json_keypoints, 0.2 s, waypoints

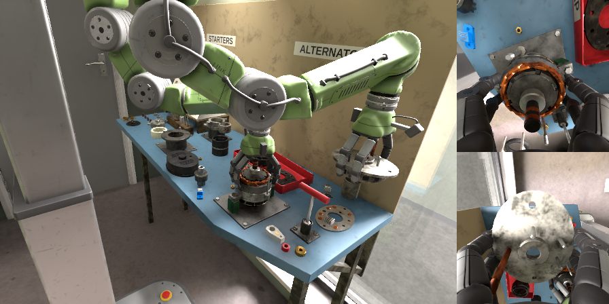R 491 -336 208, 0 0 -100, -100 0 0, 97, tips 18 -57 147, 18 56 147, -18 56 147, -18 -55 147. L 366 -101 93, 0 0 -100, 94 -34 0, 98, tips 19 56 147, 18 -57 147, -18 -56 147, -18 56 147. Base. Camera -97 -591 500, 54 72 -43, 81 -58 4
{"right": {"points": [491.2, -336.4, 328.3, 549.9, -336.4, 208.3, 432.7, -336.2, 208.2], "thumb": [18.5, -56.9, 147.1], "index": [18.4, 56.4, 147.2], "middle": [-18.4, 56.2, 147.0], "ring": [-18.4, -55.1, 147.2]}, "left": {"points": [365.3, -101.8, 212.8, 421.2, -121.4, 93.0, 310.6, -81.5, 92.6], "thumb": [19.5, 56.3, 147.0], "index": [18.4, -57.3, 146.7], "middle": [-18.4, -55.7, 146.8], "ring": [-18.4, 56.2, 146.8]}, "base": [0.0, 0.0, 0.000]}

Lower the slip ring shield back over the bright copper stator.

{"right": {"points": [489.5, -335.7, 330.5, 540.8, -335.7, 210.6, 438.7, -335.5, 210.4], "thumb": [17.8, -20.4, 145.3], "index": [19.4, -2.6, 135.2], "middle": [-17.4, -3.8, 134.0], "ring": [-17.4, 1.9, 136.2]}, "left": {"points": [362.7, -100.1, 213.6, 423.9, -121.7, 94.0, 303.5, -78.0, 93.2], "thumb": [19.0, 64.4, 147.0], "index": [18.4, -64.8, 146.7], "middle": [-18.4, -63.6, 146.8], "ring": [-18.4, 63.7, 146.8]}, "base": [-0.2, 0.1, 0.000]}
